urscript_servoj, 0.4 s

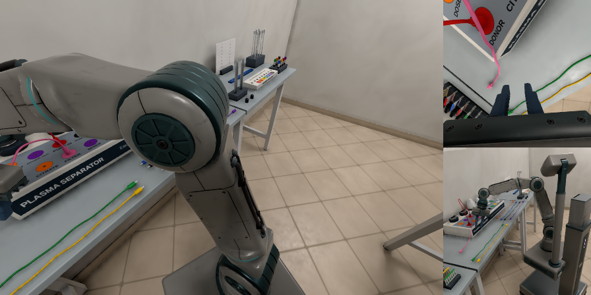R joints -29 13 25 89 9 62 71, 364 440 116, 0 38 -92, -38 -86 -36, 25. Torso joints 286. Base. Camera -5 110 452, 64 -35 -69, -49 -87 0
servoj([-0.5081, 0.2258, 0.4292, 1.5487, 0.1644, 1.0771, 1.2432])
rq_move(198)
set_torso([0.286])
set_base([0.000, 0.000, 0.0000])

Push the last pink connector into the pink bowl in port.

servoj([-0.6140, 0.4405, 0.4235, 1.3548, 0.3376, 1.0503, 1.6688])
set_base([0.000, 0.000, -0.0003])
